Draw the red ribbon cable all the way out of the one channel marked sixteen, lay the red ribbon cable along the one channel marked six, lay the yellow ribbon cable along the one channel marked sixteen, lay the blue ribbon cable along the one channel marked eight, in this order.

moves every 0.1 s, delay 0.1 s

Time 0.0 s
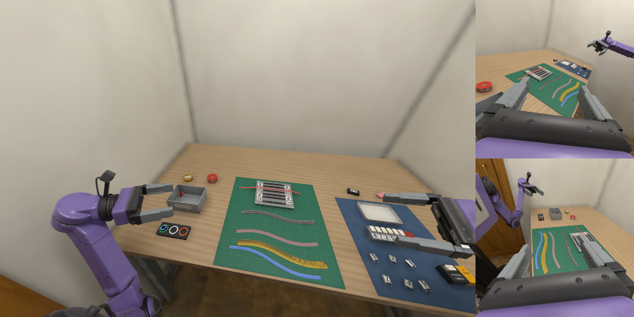C535 R589584308412530538532477592094e632575203 L453594330594513532533493406094e436653275 E519534

hold
R500498500 L500498500
R500493500e500493500 L500493500e500493500
R500485500e500485500 L500486500e500486500
R500477500e500478500 L500477500e500478501
R500470500e500473500 L500470500e499473504
R500468500e500472500 L500467500e499471504
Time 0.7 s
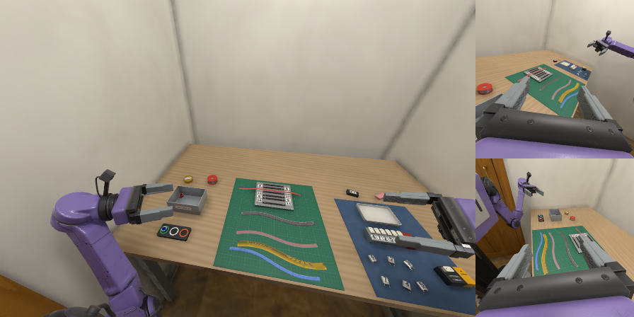C535 R589583308412530538532477592094e632575203 L453593330594513532533493406094e436653276 E519534

R500467500e500471500 L500467500e499470504
R500469500e500471500 L500469500e500471502
R500471500e500471500 L500471500e500471501
R500471500e500471500 L500472500e500472500
R500473500e500472500 L500473500e500473498
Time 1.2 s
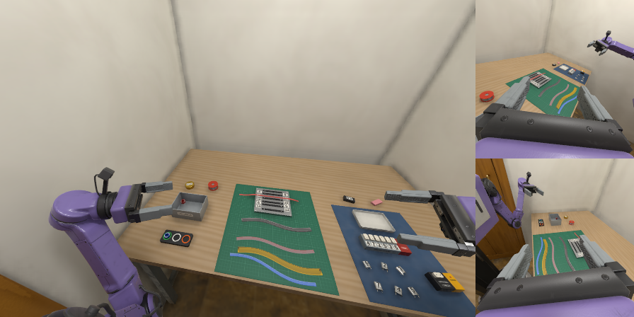C535 R589582308412530538532477592094e632574204 L453592330594513532533493406094e436651277 E519534

R500472500e500472500 L500472500e500472499
R499473500e500472500 L499473500e500472498
R499472500e500472500 L500471499e500471500
R500472500e500472500 L500472500e501472499
R500472500e500472500 L500472500e501472499
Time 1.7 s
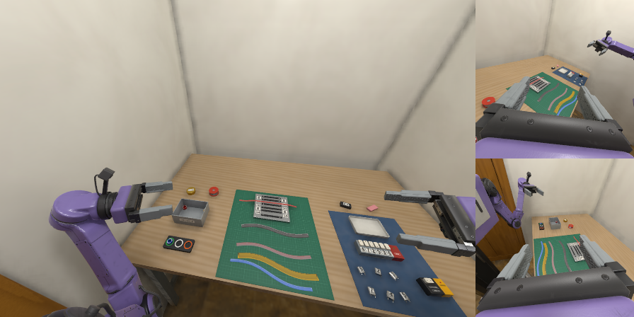C535 R588582308412530538532477592094e632574204 L453592330594513532533493406094e436651277 E519534

R500475500e500472499 L500475500e502473496
R500481500e500476499 L500482500e502477494
L500489500e502486494
hold
L500498500
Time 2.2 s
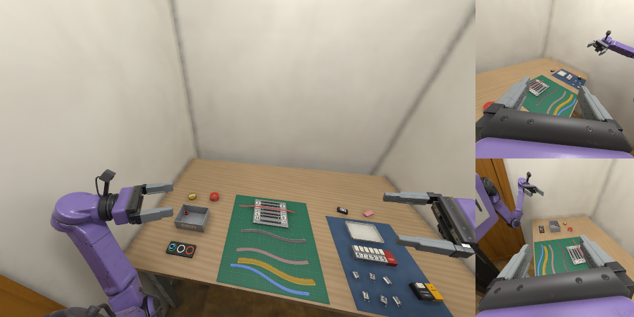C535 R589584308412530538532477592094e632575204 L453594330594513532533493406094e437653275 E519534

hold
hold
hold
B500500499
B500500494
B500500485
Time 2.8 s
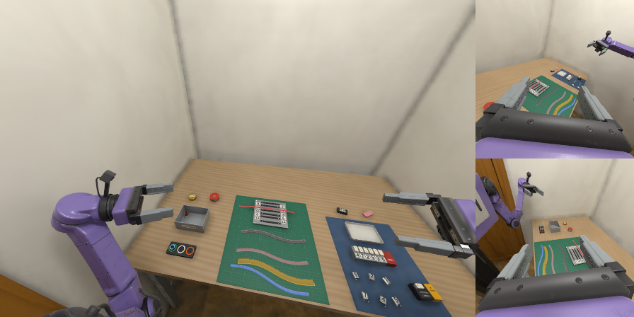C535 R589584308412530538532477592094e632575203 L453594330594513532533493406094e437653276 E519534

B500500473
R501500498 B500500462
B500500452
L501500500 B500500443
R501499499 L501500500 B500500436
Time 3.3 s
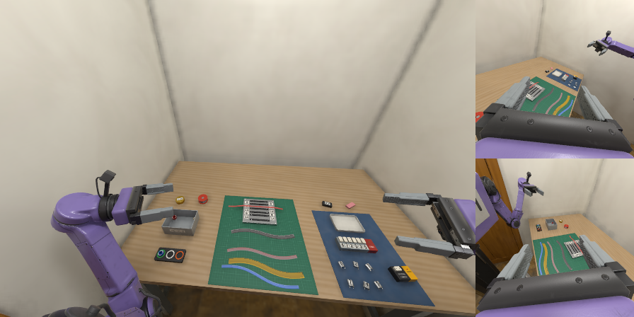C535 R589584308412530538532477592094e632576200 L453594330594513532533493406094e438653277 E519534

B500500429
B500500424
R501500499 L501499500 B500500419
B500500417
B500500415
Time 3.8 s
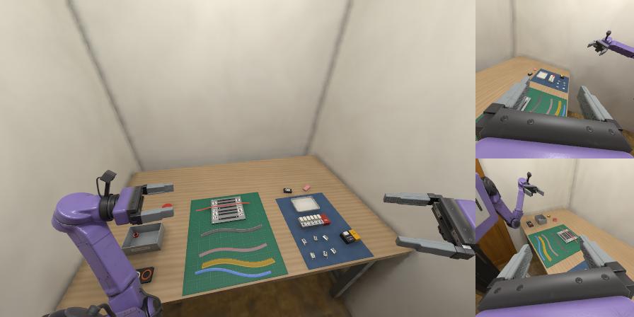C535 R589584307412530538532477592094e632576199 L453594330594513532533493406094e438653277 E519534

B500500416
B500500417
B500500421
B500500425
B500500431
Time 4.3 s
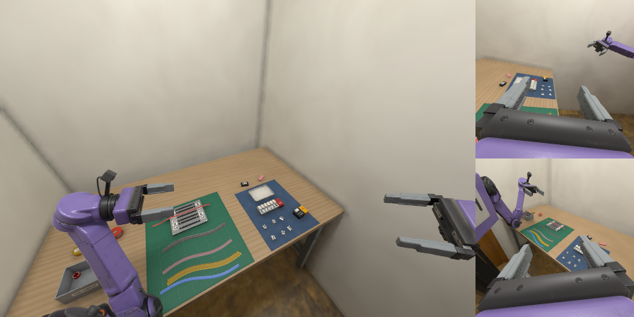C535 R589584307412530538532477592094e632576199 L453594330594513532533493406094e438653277 E519534

B500500438
B500500446
B500500455
R498499501 L499500500 B500500465
B500500476
